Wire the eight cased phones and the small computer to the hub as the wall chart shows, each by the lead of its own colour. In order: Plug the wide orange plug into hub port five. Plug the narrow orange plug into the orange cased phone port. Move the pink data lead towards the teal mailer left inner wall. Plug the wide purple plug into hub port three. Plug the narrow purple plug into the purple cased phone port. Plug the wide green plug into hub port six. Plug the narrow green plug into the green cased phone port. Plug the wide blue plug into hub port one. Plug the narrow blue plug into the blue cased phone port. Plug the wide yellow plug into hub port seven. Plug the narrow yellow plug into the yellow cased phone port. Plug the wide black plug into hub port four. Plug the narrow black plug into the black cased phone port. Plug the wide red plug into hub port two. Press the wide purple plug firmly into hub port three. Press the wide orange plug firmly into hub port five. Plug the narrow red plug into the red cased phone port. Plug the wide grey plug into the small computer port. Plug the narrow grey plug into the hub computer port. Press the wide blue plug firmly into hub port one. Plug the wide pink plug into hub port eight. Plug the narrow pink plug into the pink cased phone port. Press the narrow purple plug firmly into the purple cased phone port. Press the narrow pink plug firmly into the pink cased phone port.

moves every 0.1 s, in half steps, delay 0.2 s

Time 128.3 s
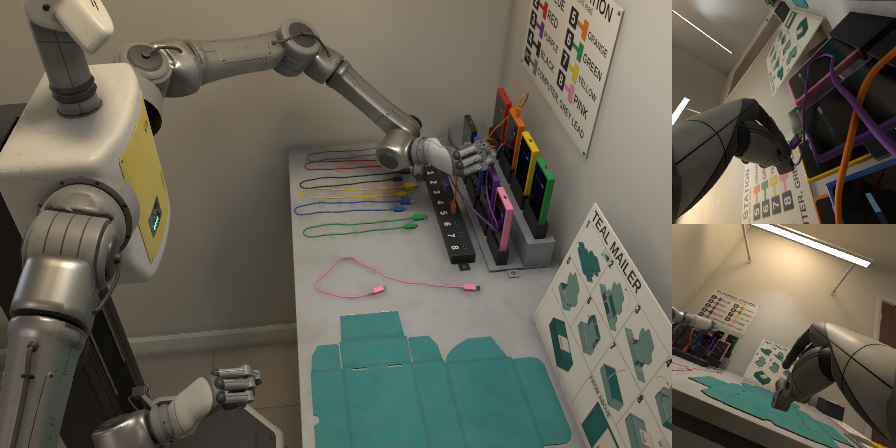C541 R456735414581544538547412502009t517533622i518568624m507547581r489544571e397689322 L577705543597477511492515599000t519454624i520443624m507451567r489453559e467664593

Lt503480489
Lt503480489
Lt503480489
L496498498498500499500t503480489
L488496497490498502500t503480489e497500501
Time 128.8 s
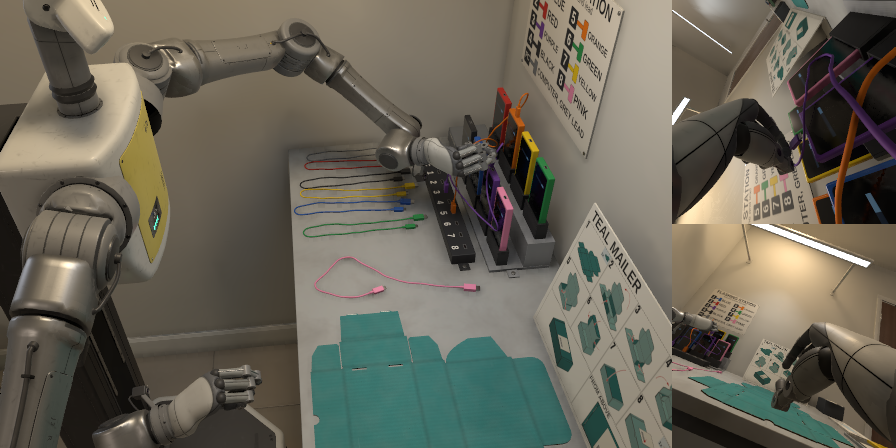C541 R456735414581544538547412502009t517533622i518568624m507547581r489544571e397689322 L577705542597477511492515599000t519454624i520443624m507451567r489453560e467664593

L476494495480496504500t503480489
L460494492468494507500t503480489
L446496488457492511500t503478488i505521486
L439502485451488515500t503478488
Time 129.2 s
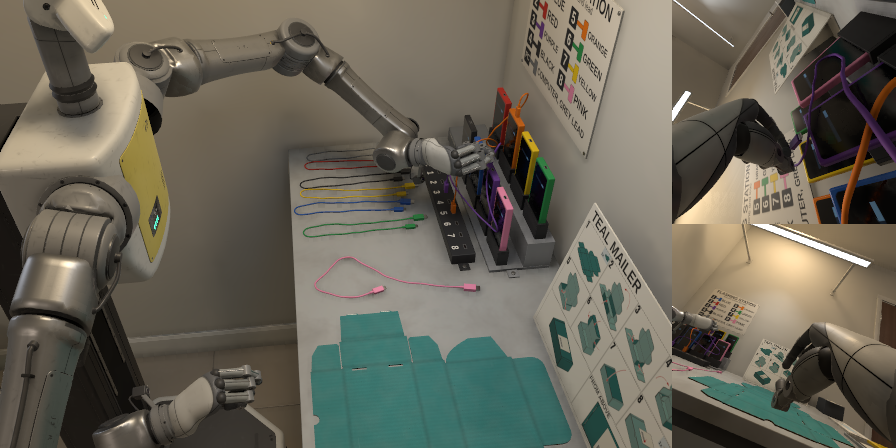C541 R456735414581544538547412502009t517533622i518568624m507547581r489544571e397689322 L575704542597479514490522597000t519454624i520443624m507451567r489453560e465664594

L436510481449488518500t503475485i505524483
L439516480450486521500t504472482i506527480e471538511
L443520480451486524500t504468480i507529477e475536506
L446522479451484524500t505466477i508532474e477540502
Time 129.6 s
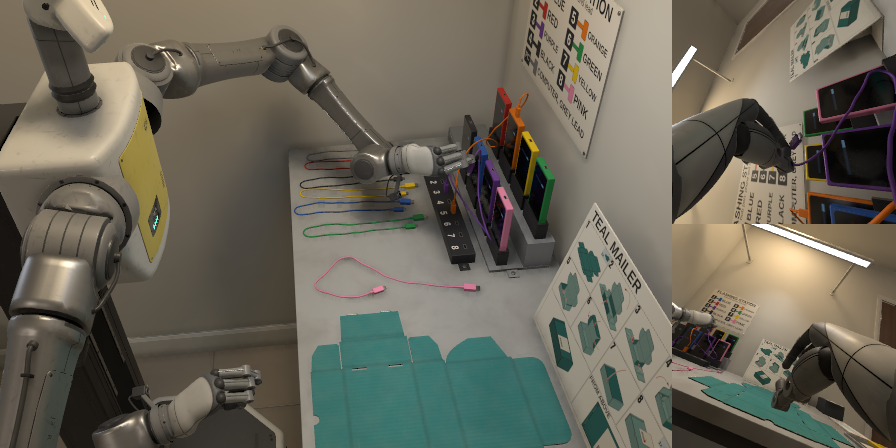C541 R455735414581544538547412502009t517533622i518568624m507547581r489544571e397689322 L561706539596501527477554581000t519454624i519444624m507451567r489453560e456672599

L448526480452484526500t506463473i509534470e481540498
L451526482454482527500t505466477i508532474
L453528482457482531500t504470480i507529478
L456530482459482532500t503474485i505525483m500500498r500500499
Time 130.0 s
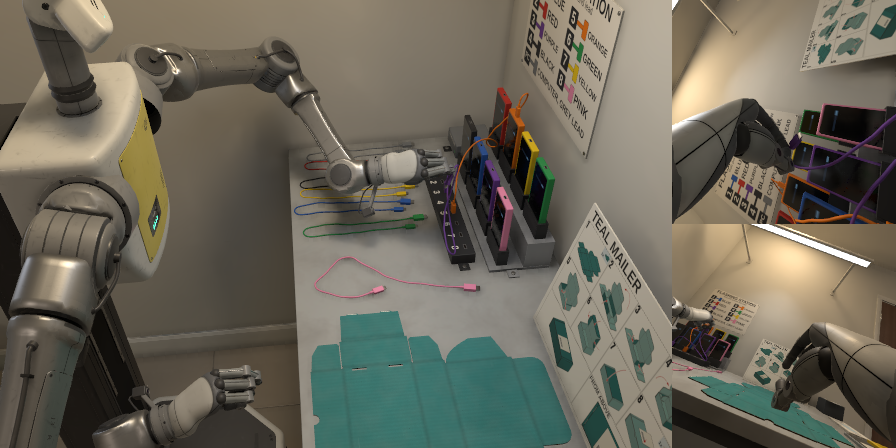C541 R456735414581544538547412502009t517533622i518568624m507547581r489544571e397689322 L552712535591526532459571558000t519454624i519443624m507451567r489453560e452678600

L457532482458480533500t503475486i505524484m500500499
L459534483460480534500t503478488i505521487e494530489
L461536484462480535500t503478488m500500501e500524487
L464538483463478538500t503475485i505524483r500500501e500524485
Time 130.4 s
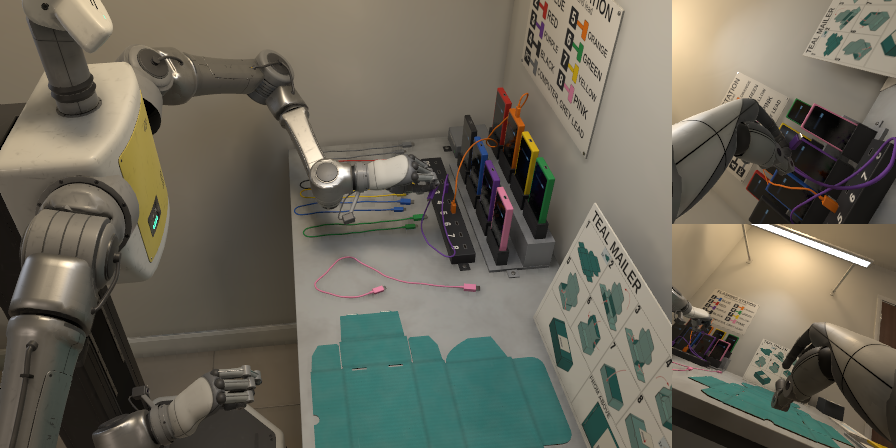C541 R456735414581544538547412502009t517533622i518568624m507547581r489544571e397689322 L541721531574560530433571523000t519454624i520444624m507451566r489453559e448687598

L465540486464478539500t504471482i506526480e500526482
L465540486466478539500t505468480i507529477e501524483
L467544487468476540500t505465477i508531474e505522480
L473544487472474542500t506463473i509533470e510520478
